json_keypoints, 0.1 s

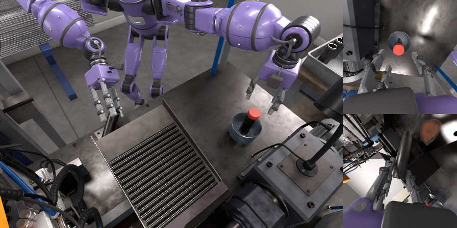R 745 91 167, 80 46 -39, -60 50 -62, 37. L 639 583 222, 0 0 -100, -34 -94 0, 70. Camera 1138 335 775, -57 -6 -82, -15 99 3
{"right": {"points": [649.0, 35.2, 213.6, 761.5, 76.6, 184.5, 727.6, 105.0, 149.1]}, "left": {"points": [638.9, 583.1, 341.9, 623.9, 540.3, 221.9, 654.7, 625.4, 221.8]}}

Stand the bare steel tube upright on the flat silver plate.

{"right": {"points": [652.5, 36.7, 226.3, 762.1, 74.1, 186.5, 732.3, 102.8, 161.1]}, "left": {"points": [639.0, 583.0, 342.0, 623.9, 540.1, 222.1, 654.7, 625.1, 221.9]}}
